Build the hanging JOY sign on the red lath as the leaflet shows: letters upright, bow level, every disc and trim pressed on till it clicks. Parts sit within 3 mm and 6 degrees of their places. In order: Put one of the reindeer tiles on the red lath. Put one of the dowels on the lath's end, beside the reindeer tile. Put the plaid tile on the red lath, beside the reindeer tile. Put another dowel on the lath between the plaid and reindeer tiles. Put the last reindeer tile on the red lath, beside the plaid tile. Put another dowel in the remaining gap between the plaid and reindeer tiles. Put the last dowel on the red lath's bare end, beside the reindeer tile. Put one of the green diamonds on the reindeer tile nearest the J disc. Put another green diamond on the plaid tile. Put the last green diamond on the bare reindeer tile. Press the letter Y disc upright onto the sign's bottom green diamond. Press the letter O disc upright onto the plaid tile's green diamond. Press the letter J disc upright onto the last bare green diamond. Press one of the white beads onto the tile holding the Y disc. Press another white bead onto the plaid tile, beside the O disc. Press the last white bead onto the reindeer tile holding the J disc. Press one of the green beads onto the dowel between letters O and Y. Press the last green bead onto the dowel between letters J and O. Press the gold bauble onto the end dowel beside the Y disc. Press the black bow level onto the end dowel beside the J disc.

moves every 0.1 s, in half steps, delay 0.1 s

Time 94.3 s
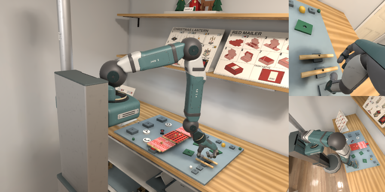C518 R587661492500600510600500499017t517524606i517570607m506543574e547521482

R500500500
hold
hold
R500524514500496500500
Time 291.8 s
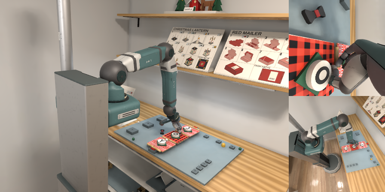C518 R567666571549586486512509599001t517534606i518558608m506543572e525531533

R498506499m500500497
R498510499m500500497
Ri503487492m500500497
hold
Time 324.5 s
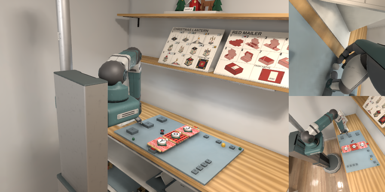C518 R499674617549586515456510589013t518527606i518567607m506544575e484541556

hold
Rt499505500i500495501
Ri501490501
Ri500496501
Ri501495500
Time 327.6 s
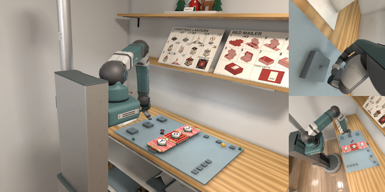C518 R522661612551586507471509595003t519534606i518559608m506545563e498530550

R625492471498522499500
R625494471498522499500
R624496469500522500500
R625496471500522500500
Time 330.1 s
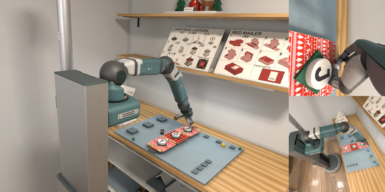C518 R592666595549586485512510599003t518534606i518559608m506545563e527548534

hold
hold
Ri500497499
Rt500501500i500499500
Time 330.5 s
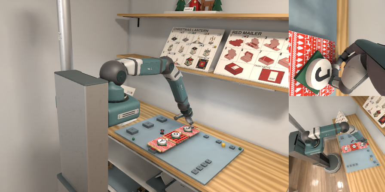C518 R592666595549586485512510599003t518534606i518559608m506545563e527549534

Rt500499500i500501500
Rt500496501i500503500
Rt500496500i500504500
hold
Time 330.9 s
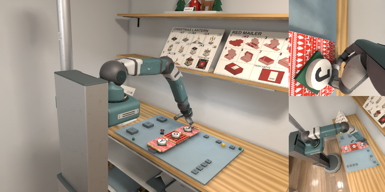C518 R592666595549586485512510599006t517531607i518560607m506545563e527549534

hold
hold
Ri500502501
Ri499503501
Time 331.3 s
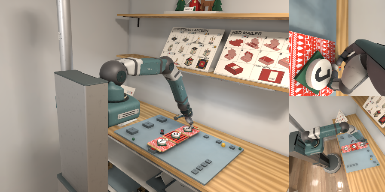C518 R592666595549586485512510599009t517529606i518562607m506545563e527549534

hold
hold
Rt501499499
R501488498
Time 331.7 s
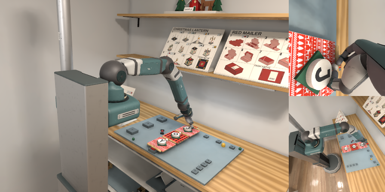C518 R592667595549586485512510599009t517529606i518562607m506545563e527549534

R501466498
R501446498t501501500m500500502
R501438498t500501501m500499506
R501450498m500500506
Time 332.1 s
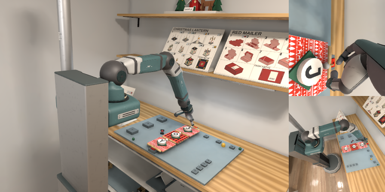C518 R592657595549586486512510599010t518529606i517564608m506544565e527540533

Rm500500506
Rm500500505
Rm500499505
Rm500500502
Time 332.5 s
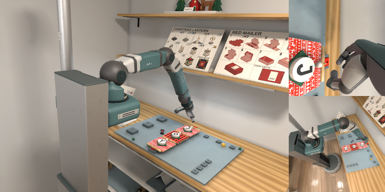C518 R592654595549586485512510599010t518529606i517565608m506544573e526537533

R500498500t500500502i500501502
Rt500493509i498509510
Rt500478517i497524517m500500501
Rt500469516i498533513
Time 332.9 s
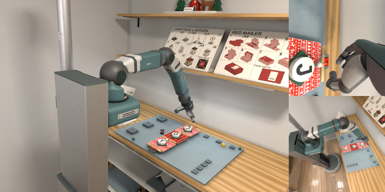C518 R592654595549586485512510599024t518521616i515576620m506544573e526537533

Rt498468507i500526504
Ri501516498
Rt498489498
Rt498495499
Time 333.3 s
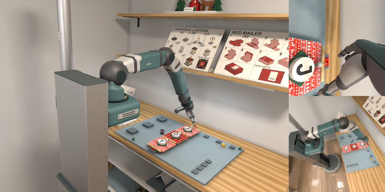C518 R592654595549586485512510599071t516489623i515605624m506544574e526537533

hold
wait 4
R496496495502518518500t500512502i500488502
R493492493505536535500t500516502i500482502
R490492490509548540500t500514501i500484501
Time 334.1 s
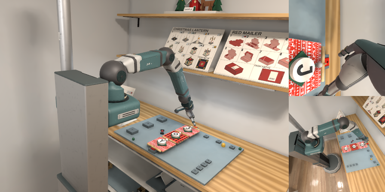C518 R591654594541590483519510598062t515494624i515598625m506544574e527536533

R486496488510552538500t500510500i500489500
R486500485512554535500t500509500i500496500
R486504485513554531500t500503500i500496500
R484512484515554528500t500503500
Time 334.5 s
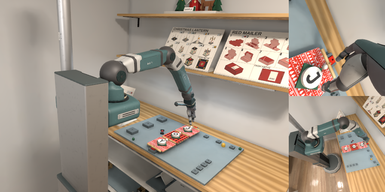C518 R587654591508598481551512585041t515508625i515585626m506544574e528535531

R484518484516552523500t500502500
R490514490511534515500
Rt500498500i500499500
R498500499t500505499i500492499m500500499
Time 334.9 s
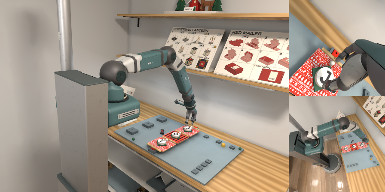C518 R584656589490599491572514568038t515510625i515583625m506544574e528535531

Rt500501500i500499500m500500501
Rt500508499i500493499m500500499
Rt500499500i500504500m500500501
hold
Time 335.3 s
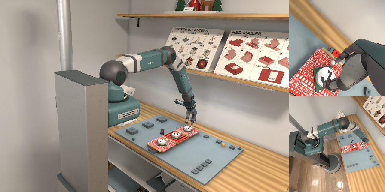C518 R584656589490599490572514568031t515514624i515577625m506544574e528535531

hold
hold
R502504501
R503510502
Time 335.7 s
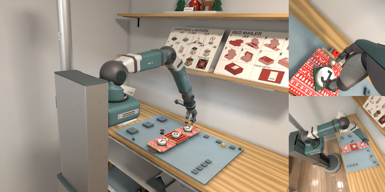C518 R584656589490599490572514568036t515512624i515582625m506544575e528536531

R505512503
R505510503
R502506501
hold
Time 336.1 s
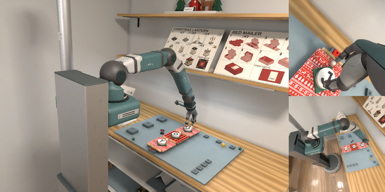C518 R585659590490599490572514568036t515512624i515582625m506544575e529538531

hold
hold
R497500498
R495500494
hold
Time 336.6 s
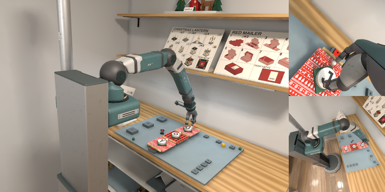C518 R584659590490599490572514568036t515512624i515582625m506544575e529537531

R498502496
R500506500
R500510500
R500512500
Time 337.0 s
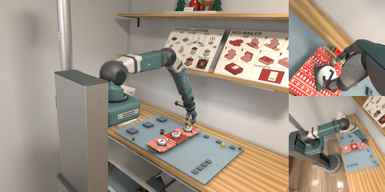C518 R584659589490599491572514568036t515512624i515581625m506544575e529538531

R498516499
R498520499i500502501
R498522496
R496526495i500504501
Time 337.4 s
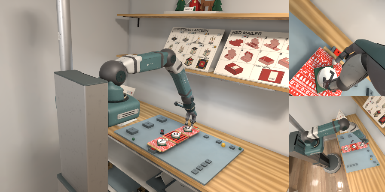C518 R584660590491599492572512569035t515512624i515579625m506544575e529539531

R496530495i500505501
Ri500506501
Ri500508501
Ri500509501
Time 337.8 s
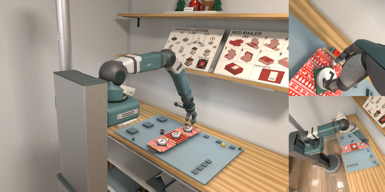C518 R585660590493599493572510569034t515511624i515578625m506544575e529539531

Ri500510501
Ri500511501
Ri500511501
Ri500512501
hold
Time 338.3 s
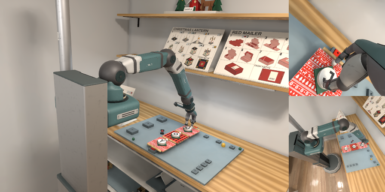C518 R584660590493600493572510569035t515511624i515579625m506544575e529539531

Ri500513500
Ri500513500
Ri500514500
hold
Ri501514500
Ri501515500
Ri501515499
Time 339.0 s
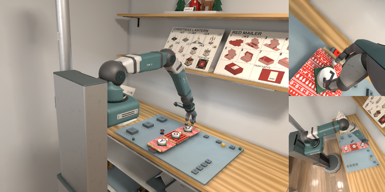C518 R584660590493600493572510569035t515511624i515580626m506544575e529539531

Ri500516499
hold
hold
Ri500516500
